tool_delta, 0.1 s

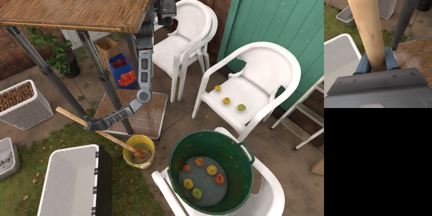R -650 1179 639, -76 58 28, 29 -7 95, 37. Camera 1765, -5 83 55, 100 6 0

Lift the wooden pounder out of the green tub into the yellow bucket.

R499497515501497500540
